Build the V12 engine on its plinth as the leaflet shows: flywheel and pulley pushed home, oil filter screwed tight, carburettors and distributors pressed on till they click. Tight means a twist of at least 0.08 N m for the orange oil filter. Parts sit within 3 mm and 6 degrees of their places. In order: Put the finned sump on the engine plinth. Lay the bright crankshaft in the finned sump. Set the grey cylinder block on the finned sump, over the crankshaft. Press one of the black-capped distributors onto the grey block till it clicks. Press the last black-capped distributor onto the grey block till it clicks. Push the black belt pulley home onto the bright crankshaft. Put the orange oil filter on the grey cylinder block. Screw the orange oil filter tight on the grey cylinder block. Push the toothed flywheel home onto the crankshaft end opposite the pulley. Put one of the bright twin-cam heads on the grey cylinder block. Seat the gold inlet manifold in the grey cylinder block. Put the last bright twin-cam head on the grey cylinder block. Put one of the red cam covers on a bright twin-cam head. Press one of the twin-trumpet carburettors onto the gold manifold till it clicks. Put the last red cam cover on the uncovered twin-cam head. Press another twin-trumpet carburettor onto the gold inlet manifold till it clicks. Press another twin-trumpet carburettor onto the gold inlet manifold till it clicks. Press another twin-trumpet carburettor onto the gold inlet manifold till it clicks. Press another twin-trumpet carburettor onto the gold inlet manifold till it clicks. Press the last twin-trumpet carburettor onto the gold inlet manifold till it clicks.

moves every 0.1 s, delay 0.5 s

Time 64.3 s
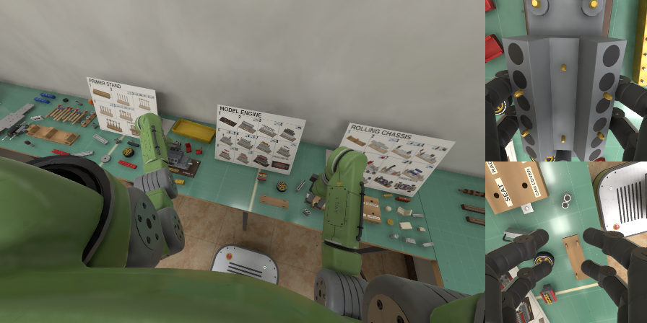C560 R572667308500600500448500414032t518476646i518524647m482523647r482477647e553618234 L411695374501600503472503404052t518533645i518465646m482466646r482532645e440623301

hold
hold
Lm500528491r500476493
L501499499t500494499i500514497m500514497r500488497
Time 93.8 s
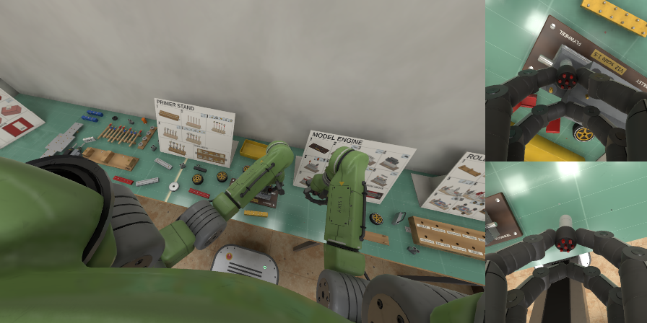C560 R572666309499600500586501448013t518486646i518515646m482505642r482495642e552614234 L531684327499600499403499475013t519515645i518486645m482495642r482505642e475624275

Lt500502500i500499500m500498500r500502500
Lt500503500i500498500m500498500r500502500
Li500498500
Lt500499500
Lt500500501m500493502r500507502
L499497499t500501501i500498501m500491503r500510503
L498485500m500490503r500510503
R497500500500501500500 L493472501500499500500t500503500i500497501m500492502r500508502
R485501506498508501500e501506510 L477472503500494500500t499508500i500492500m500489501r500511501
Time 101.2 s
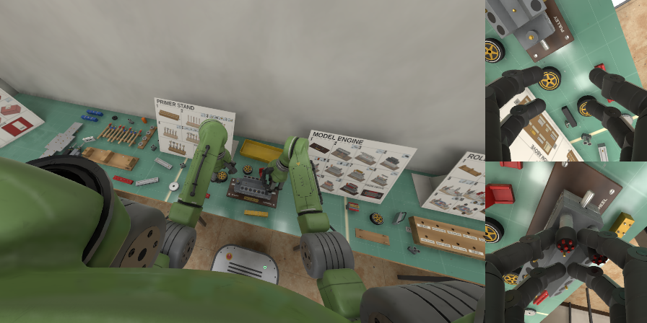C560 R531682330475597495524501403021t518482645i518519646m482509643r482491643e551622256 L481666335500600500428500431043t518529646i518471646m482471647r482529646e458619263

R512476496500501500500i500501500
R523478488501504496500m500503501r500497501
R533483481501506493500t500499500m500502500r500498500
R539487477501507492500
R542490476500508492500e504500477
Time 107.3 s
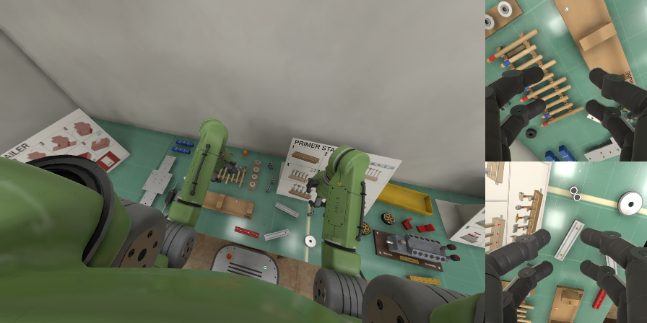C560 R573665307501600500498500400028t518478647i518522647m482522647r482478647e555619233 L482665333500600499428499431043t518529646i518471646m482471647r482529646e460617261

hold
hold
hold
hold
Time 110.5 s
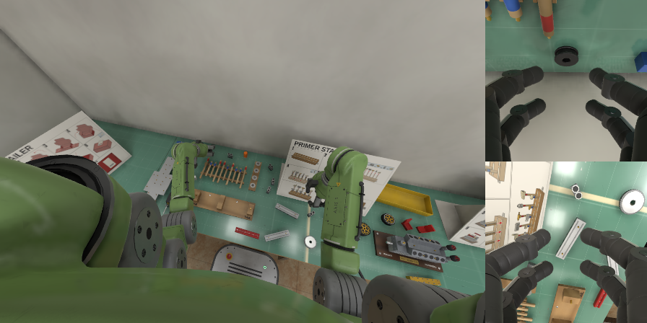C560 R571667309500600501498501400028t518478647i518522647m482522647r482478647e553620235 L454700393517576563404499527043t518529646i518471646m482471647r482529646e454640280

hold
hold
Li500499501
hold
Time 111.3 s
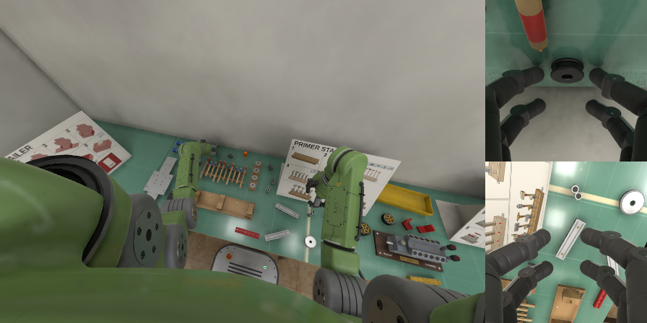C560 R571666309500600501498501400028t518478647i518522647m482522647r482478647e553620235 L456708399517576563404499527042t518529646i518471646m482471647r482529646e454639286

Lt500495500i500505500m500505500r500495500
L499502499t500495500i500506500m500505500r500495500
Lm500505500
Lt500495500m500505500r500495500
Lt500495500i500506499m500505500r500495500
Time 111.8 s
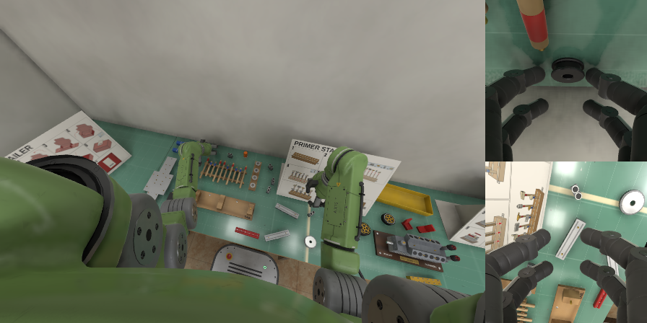C560 R571666309500600501498501400028t518478647i518522647m482522647r482478647e553620235 L456707399517576563404499527037t518525646i518472647m482475647r482525646e454639286

Li500507499m500505500
Lt500501500i500502499m500505500r500495500
Lm500505500r500495500
Lm500505500
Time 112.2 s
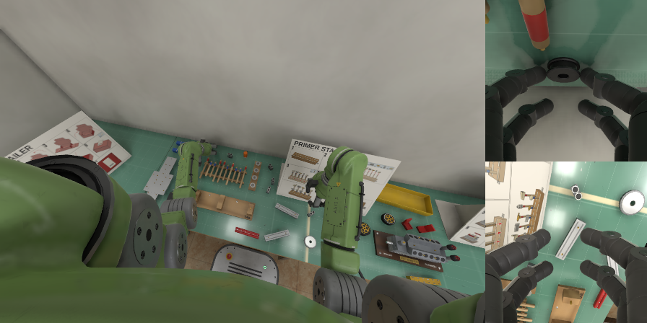C559 R571666309500600501498501400028t518478647i518522647m482522647r482478647e553620235 L456707399517576563404500527031t518520646i518473647m482480647r482521646e453639286

Lt500499500i500501500m500501500r500498500
Lt500491497i500512497m500510496r500490496
Lt500483493i500524492m500520489r500480490
Lt500479490i500532487m500526484r500474485
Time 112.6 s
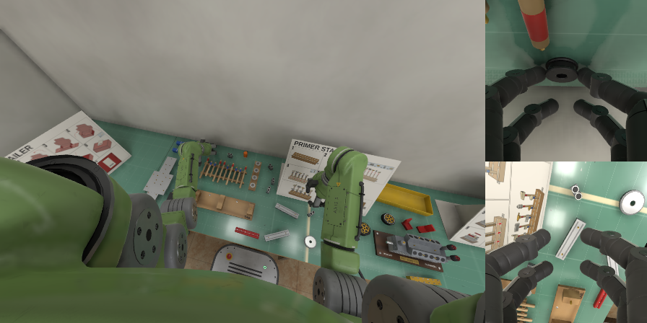C560 R571666309500600501498501400028t518478647i518522647m482522647r482478647e553620235 L456707399517576563404500527030t518519647i518473647m482486647r482515646e453639286

Lt500482492i500532488m500521488r500480488
Lt500482492r500480489
hold
hold
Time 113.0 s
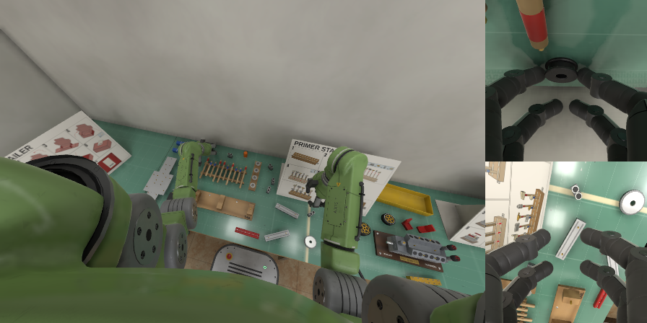C560 R571666309500600501498501400028t518478647i518522647m482522647r482478647e553620235 L456707399517576563404500527027t518516646i518473646m482492645r482509645e454639286

R487504510500493498500 L499487498
R474508520500485496500 L500474496
R466510527501480495500 L504466488496503502500
R462511529502478496500 L509467476491507503500
R461512530503478496500 L513468468489509503500
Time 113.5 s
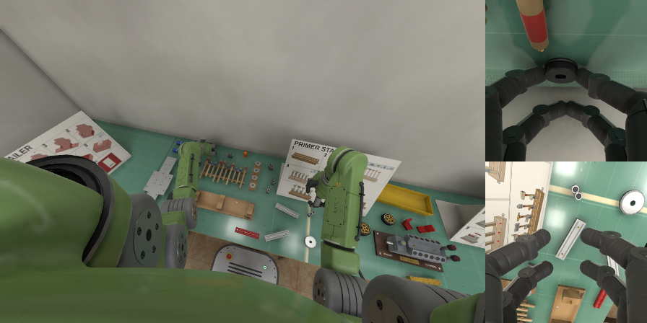C560 R571666309500600501498501400028t518478647i518522647m482522647r482478647e553620235 L456708399517576563404499527025t518515645i518474646m482495643r482506643e454639286

R461512530503478496500 L515471463488510504500
R461512531504477496500 L516474461487511505500
R461512532504477496500 L517477460487511505500
R462513533505477496500 L517479458487510505500
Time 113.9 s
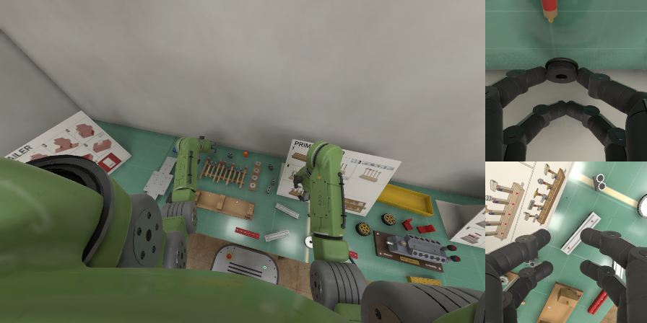C560 R561670318506600501521500402028t518478647i518522647m482522647r482478647e553621240 L457697395517579559404499529025t518516646i518475646m482495643r482506643e454639282

R464513534505476497500 L517480457487510506500
R467514536505476497500 L517481458487510507500
R470514538506477497500 L518481458487510507500
R472515539507477498500 L518480457488511507500
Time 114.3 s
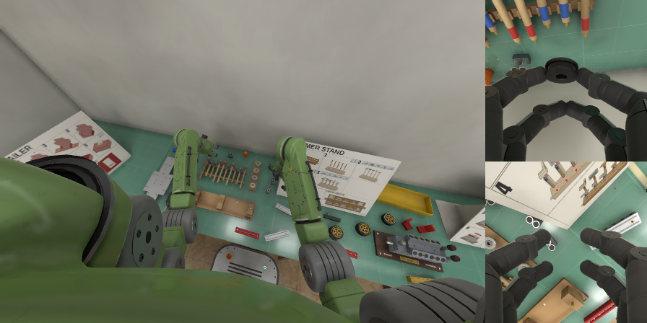C560 R542677334512599508555500417028t518478647i518522647m482522647r482478647e548623253 L464685377518590540411498545025t518516646i518475646m482495643r482506643e456635274

R473515539507477499500 L518480457488511507500
R474516540507477499500 L518481459489510507500
R474515540507477499500e488491528 L516483462489509507500
R475515538506478500500 L513487469491507506500
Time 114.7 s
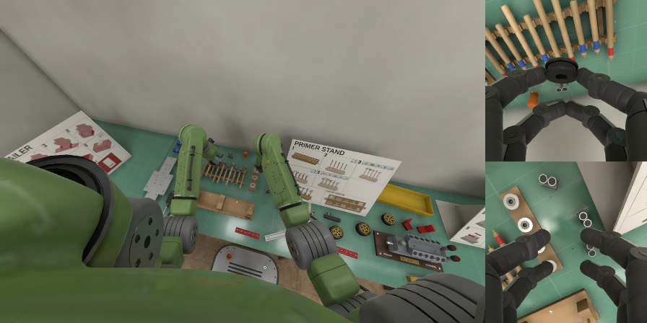C560 R528683350514597518580499441028t518478647i518522647m482522647r482478647e542623265 L471677358513597522418498557025t518516646i518475646m482495643r482506643e458631269

R477513536506479501500 L510490477493506505500
R482511529506482501500 L506495486
R486507522505487501500 L503497494498501501500
R493504512503493501500e497495509 L501499498t500484493i500526490m500516491r500484491e501504504
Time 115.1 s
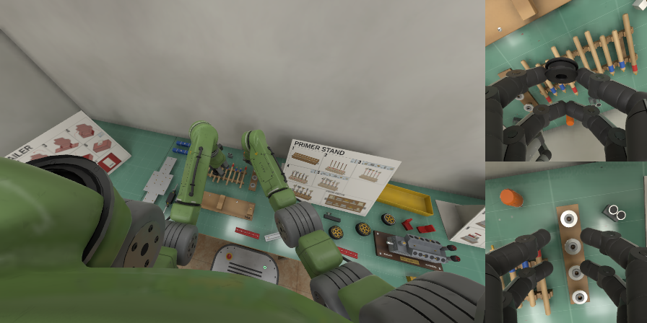C560 R518690366510596528594500467028t518478647i518522647m482522647r482478647e537622274 L477670342505600508426498567025t518516646i518475646m482495643r482506643e458627264

Re500498503 Lt500490496i500517495m500508496r500492496
Lt500492497i500514496m500505498r500495498
R501498499
hold
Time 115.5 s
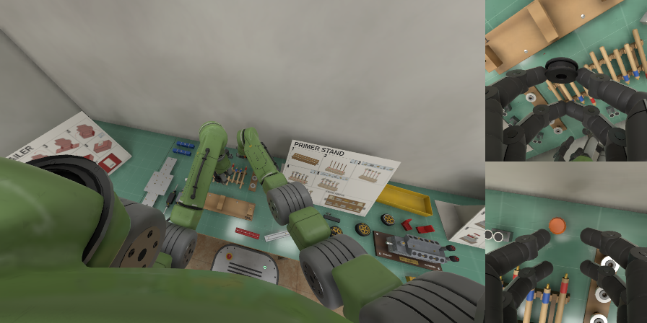C560 R508697381501593536600501496028t518478647i518522647m482522647r482478647e532617288 L480667334499600501431499572025t518516646i518475646m482495643r482506643e459623262

hold
L501499499
R501498499
L502499498
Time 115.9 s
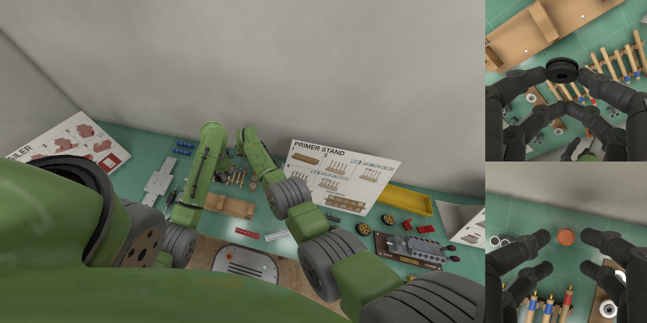C560 R508696382500593537600501498028t518478647i518522647m482522647r482478647e532616289 L480667334499600500431499572026t518517646i518475646m482495643r482506644e459623262

hold
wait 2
R501510497
R500520497
R500521498
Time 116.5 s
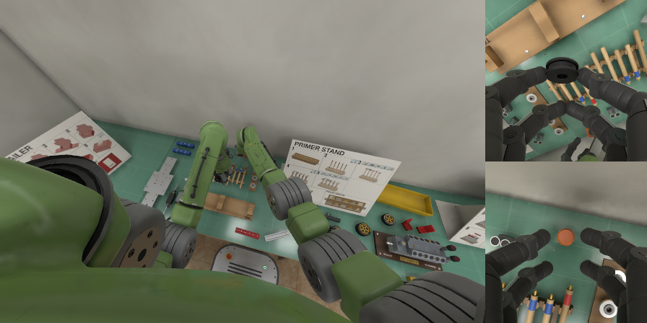C560 R508696382499593537600501498028t518478647i518522647m482522647r482478647e532616289 L481667334499600500431500572026t518517646i518475646m482494644r482507644e459623262

R500516499
R501514499
R501512500
R501507500
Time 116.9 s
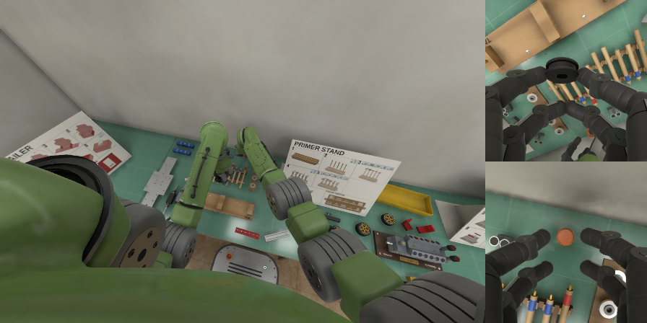C560 R508698382500593537600501498028t518478647i518522647m482522647r482478647e532616289 L481667334499600500431499572026t518517646i518475646m482494644r482507644e459623262

hold
hold
hold
hold
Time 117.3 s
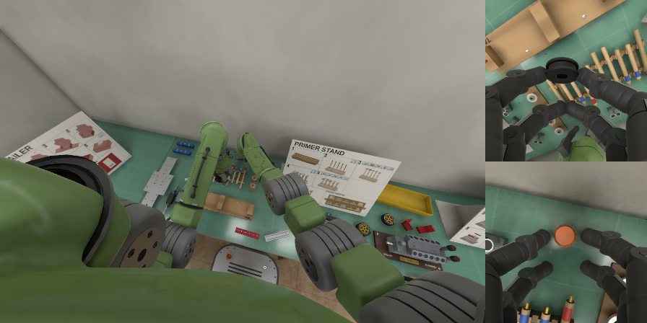C560 R508706382500593537600501498028t518478647i518522647m482522647r482478647e531615292 L481667334499600500431499572026t518517646i518475646m482494644r482507644e459623262

hold
hold
R501498498
hold
hold
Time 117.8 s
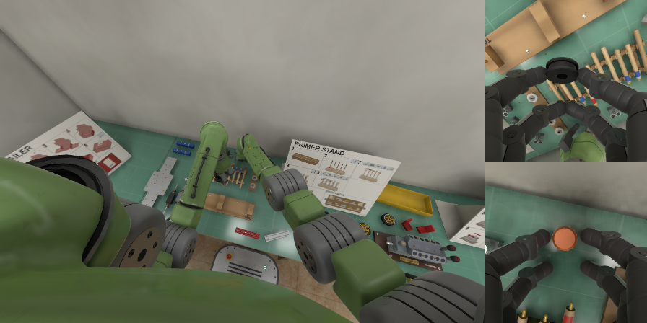C560 R508708382500593537600501498028t518478647i518522647m482522647r482478647e530614294 L481667334499600500431499572026t518517646i518475646m482494644r482507644e459623262

hold
Rt500503500i500497500m500497500r500503500
Rt500505500i500495500m500495500r500505500
Rm500495500r500505500
Rt500505500i500495500m500495500r500505500
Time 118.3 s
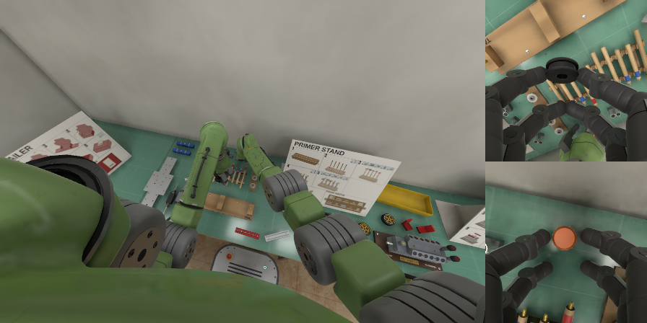C560 R508708382500593537600501498028t518478647i518522647m482522647r482478647e530614294 L481667334499600500431499572026t518517646i518475646m482494644r482507644e459623262

Rt500501500i500498500m500495500r500505500
Rt500508497i500488496m500489496r500511496
Rt500516492i500476488m500478489r500522489
Rt500521490i500469484m500474485r500526485
R501497498t500519491i500472486m500482490r500518490
R501485498t500520491i500472486
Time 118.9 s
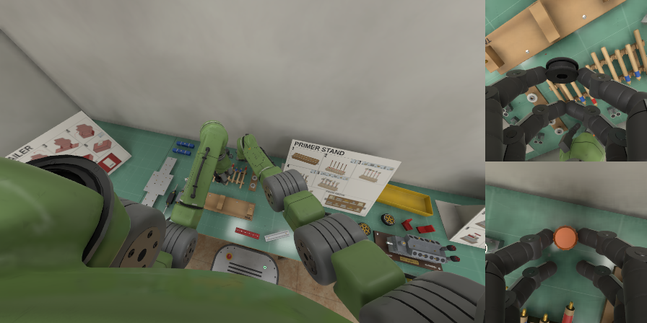C560 R508708382500593537600501498019t518483647i518518647m482517647r482483647e530614294 L481667334499600500431499572026t518517646i518475646m482494644r482507644e459623262

R503472495500501500500
R511469483498507500500
R519473470496513500500m500484492r500516492
R524476463495517501500
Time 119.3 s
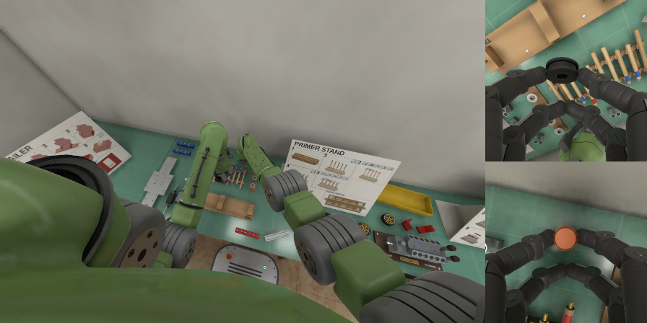C560 R508708382500593537600501498016t518484646i518516646m482505642r482495642e530614294 L481667334499600500431499572026t518517646i518475646m482494644r482507644e459623262

R526479460495519501500
R527481459494519501500
R526481460493519501500
R526480460493519501500t500519492i500473487m500485492r500515492
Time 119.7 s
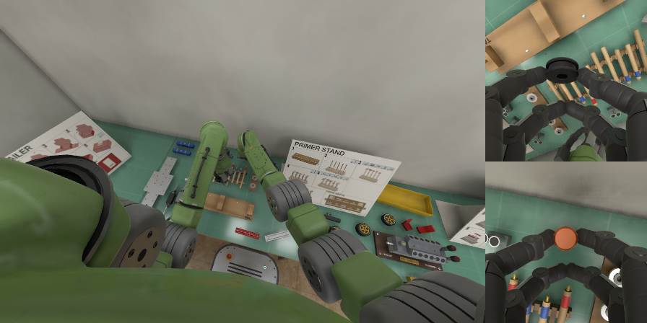C560 R511698377502594535600501491016t518484646i518516646m482505642r482495642e535620282 L481667334499600500431500572026t518517646i518475646m482494644r482507644e459623262

R527481460494519501500
R529482461494520502500
R531482462494520503500
R534484463494519503500t500518492i500474488m500486493r500514493
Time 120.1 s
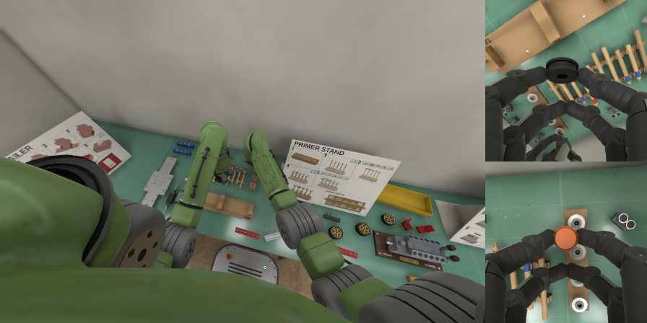C560 R521689361508596528594503465016t518484646i518516646m482505642r482495642e540623268 L481667334499600500431500572026t518517646i518475646m482494644r482507644e459623263

R537486465495519503500
R538487467495519503500i500475489m500487494r500513494
R539487468495519503500t500517493
R540487468495519504500
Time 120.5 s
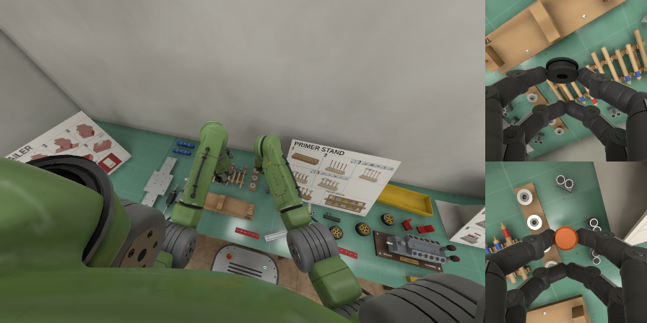C560 R533680344510598518580502440016t518484646i518516646m482505642r482495642e546623256 L481667334499600500431500572026t518517646i518475646m482494644r482507644e459623263

R539488467496519504500
R538488468496519504500t500516493i500476489m500488494r500512494
R536489471496517504500i500477490e503496486
R529491476497514503500m500489494r500511494e502498490
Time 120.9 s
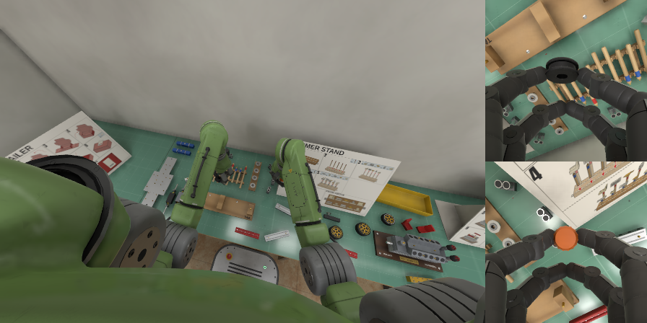C560 R546675331508599510563503422016t518484646i518516646m482505642r482495642e550622248 L481667334499600500431500572026t518517646i518475646m482494644r482507644e458623263

R522494482498511502500t500515494i500478491m500489495r500511495e501500493
R512497489e500500497
R504499496499502500500e500500500
Re500500502
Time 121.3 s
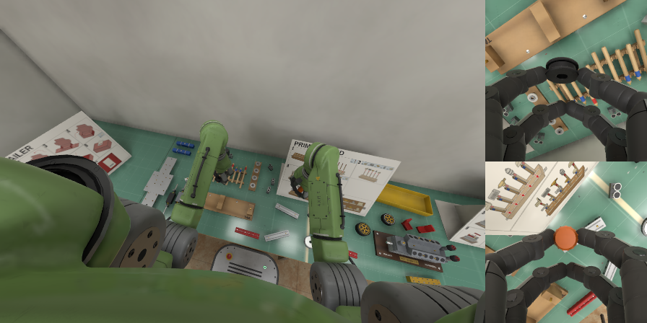C560 R564669315502600503536502407016t518484646i518516646m482506643r482495643e553620237 L481667334499600500431500572026t518517646i518475646m482494644r482507644e458623263

hold
Rt500514494i500479491m500491495r500509495
B495495500
B486485500
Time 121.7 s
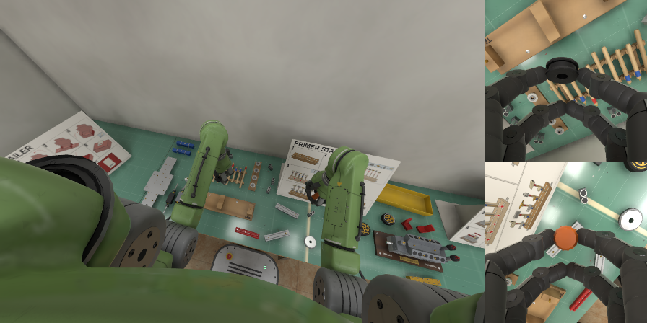C560 R572666309500600502524502403016t518484646i518516646m482506643r482494643e553620235 L481667334499600500431499572026t518517646i518475646m482494644r482507644e458623263

R501499496 B476474500
B468466501
Rt500515493i500478490m500490495r500510495 B462460501
B459457500
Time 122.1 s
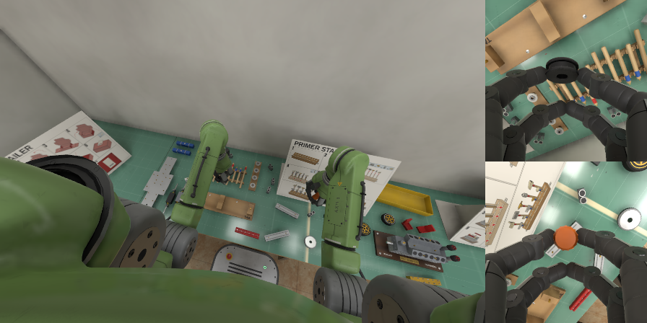C560 R572666309500600501524501403016t518484646i518516646m482506643r482494643e554619235 L481666334499600500431499572026t518517646i518475646m482494644r482507644e459623262

B458456500
L498501503 B461458500
Rt500516493i500477489m500488494r500512494 B466463500
Ri500476489 B473471500
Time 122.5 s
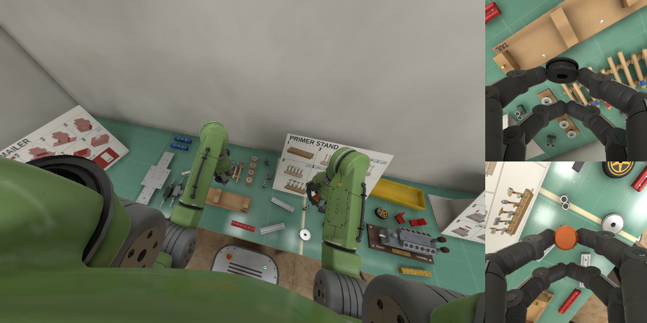C560 R573666307500600500524500403016t518484646i518516646m482506643r482494643e554619232 L482667332500600500431500572026t518517646i518475646m482494644r482507644e460623259

B481481501
B491491501
B498492500
B501483499
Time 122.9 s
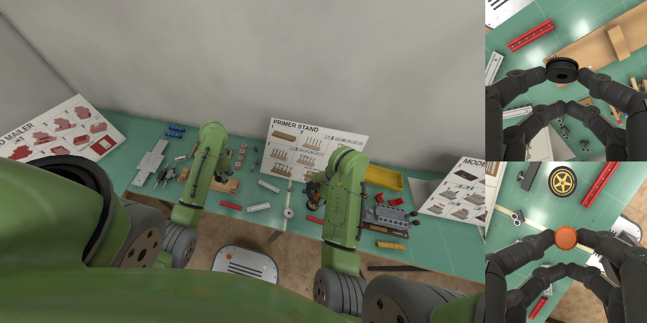C559 R572666310500600501524501403016t518484646i518516646m482506643r482494643e554620235 L480666335499600500431499572026t518517646i518475646m482494644r482507644e459623263

B501470500
B500459500
B500451500
B500448500
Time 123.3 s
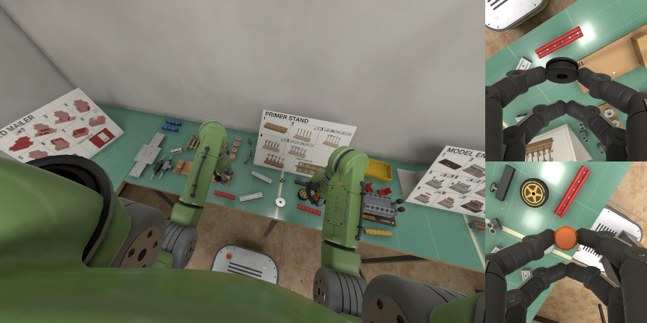C559 R571666310499600502524502403016t518484646i518516646m482506643r482494643e551620238 L479666335499600501431499572026t518517646i518475646m482494644r482507644e457623265

B500450500
B499459500
B500470500
B500484500
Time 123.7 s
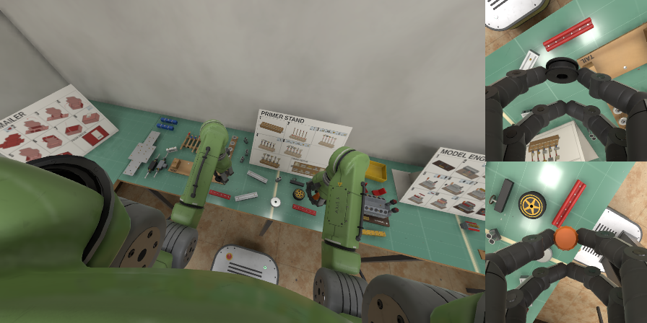C560 R574666308500600500524500403016t518484646i518516646m482506643r482494643e558619232 L482667333500600500431500572026t518517646i518475646m482494644r482507644e464623260

hold
hold
hold
hold
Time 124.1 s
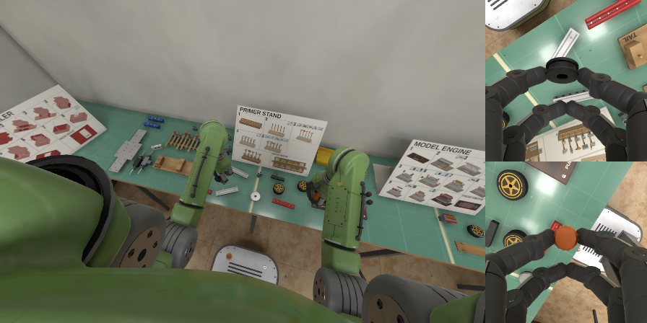C559 R571667310499600501524501403016t518484646i518516646m482506643r482494643e550620237 L479666335498600500431499572026t518517646i518475646m482494644r482507644e455623264

R503500498500500500500
hold
hold
hold
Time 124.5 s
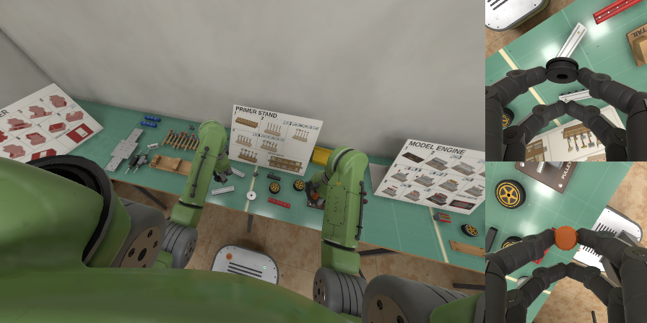C560 R571666309500600501524501403016t518484646i518516646m482506643r482494643e553619235 L480667334499600500431499572026t518517646i518475646m482494644r482507644e458623263

hold
R512505506503489493500
R528511513505479487500
R537514517508473485500
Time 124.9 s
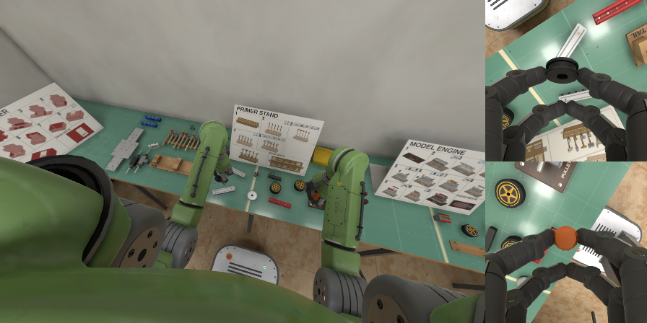C560 R572666309500600501524501403016t518484646i518516646m482506643r482494643e553619235 L480666334499600500431499572026t518517646i518475646m482494644r482507644e458623263

R538515518510471485500
R531515515510475487500
R523514510509482490500
R512515504506491494500
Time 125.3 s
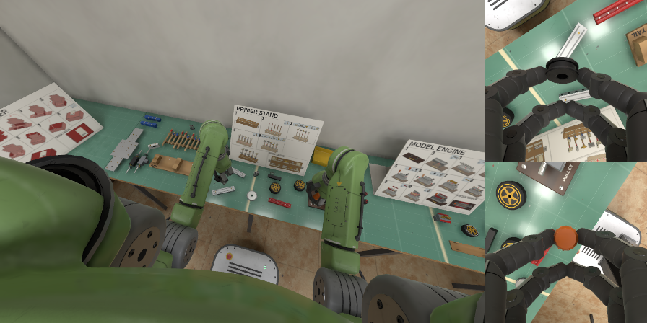C560 R576668311506600503534501406016t518484646i518516646m482506643r482494643e554621236 L481666334499600500431499572026t518517646i518475646m482494644r482507644e459623263

R504516501
R501511500501499499500
hold
R500500499
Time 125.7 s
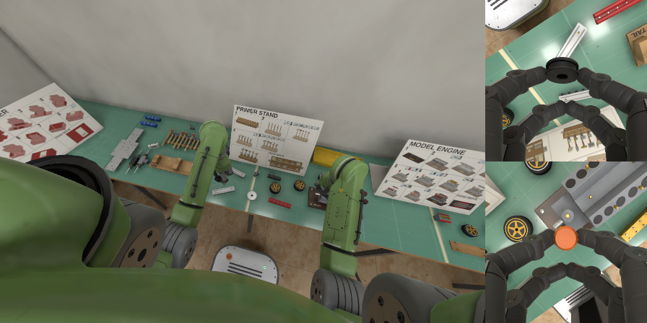C560 R589674318520596518564501423016t518484646i518516646m482506643r482494643e553625234 L480666334499600500431499572026t518517646i518475646m482494644r482507644e458623263

hold
hold
hold
hold
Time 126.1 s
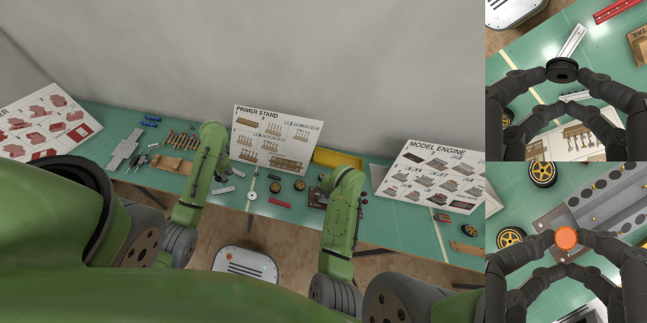C560 R593680320523594525570501429016t518484646i518516646m482506643r482494643e552628232 L480666334499600500431499572026t518517646i518475646m482494644r482507644e459623263

R499500499
hold
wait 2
R499500499
R499502498500499499500
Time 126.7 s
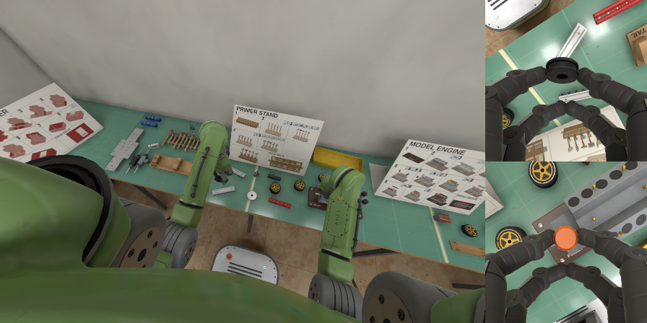C560 R593680320523594525570501429016t518484646i518516646m482506643r482494643e552628232 L480666334499600500431499572026t518517646i518475646m482494644r482507644e458623263

R500503498
R500504498
R500505499
R500505499
R499503499
R499502499
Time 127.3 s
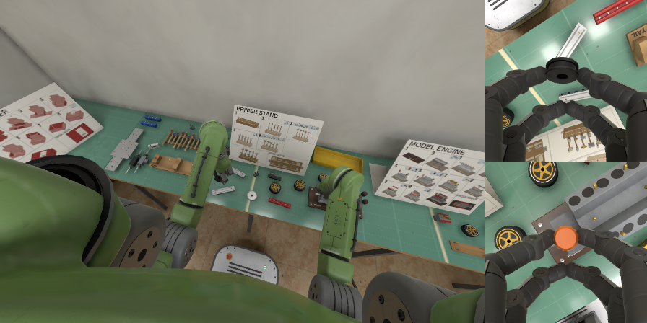C560 R593681319524594525571501430016t518484646i518516646m482506643r482494643e552628231 L480666334499600500431499572026t518517646i518475646m482494644r482507644e458623263

R500502499500500500500
hold
hold
R500500499t500508497i500488495m500494497r500506497
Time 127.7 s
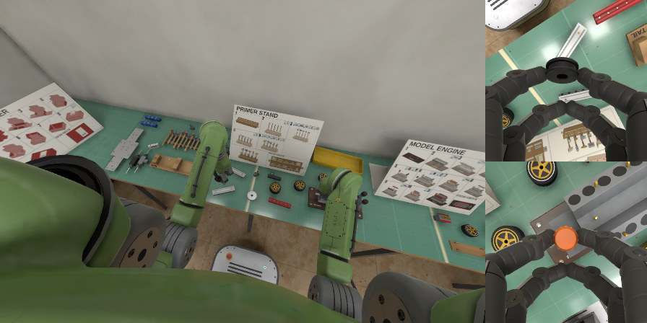C560 R593682319524594525571501430016t518484646i518516646m482506643r482494643e552629231 L481666334499600500431499572026t518517646i518475646m482494644r482507644e459623263

R500499499499500501500t500499500i500499500m500499500r500501500
R500498500495500505500i500501500m500501500r500499500
R500497500491500509500t500499500i500501500m500502500r500498500
R501496500489500511500t500498500i500502500m500502500r500498500
R501495500488500511500t500497500i500502500m500503500r500497500
R501495501488500511500t500494500i500505500m500510502r500490502
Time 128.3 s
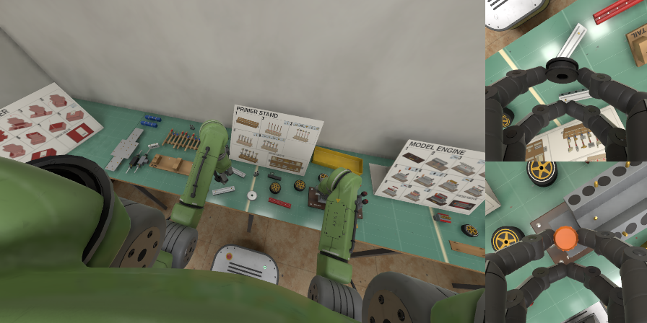C560 R593682319524594526571501430016t518484646i518516646m482506643r482494643e552629231 L481666334499600500431499572026t518517646i518475646m482494644r482507644e459623263

R501496501490500510500t500496500i500503500m500511503r500489503
R501497500494500506500t500498500m500511503r500489503
R500498499i500501500
Rm500504501r500496501
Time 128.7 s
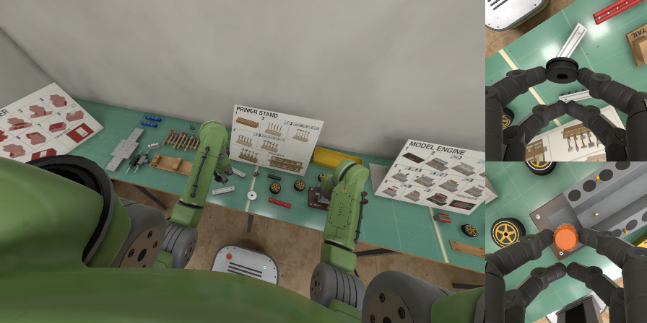C560 R593682319512598513571501429021t518481646i518519647m482508643r482492643e556626242 L480666334499600500431499572026t518517646i518475646m482494644r482507644e458623263

R499499498500500500500t500502500i500497500m500498500r500502500
Rt500505500i500495500m500496500r500504500
Ri500495500
Rt500505500i500495500m500496500r500504500
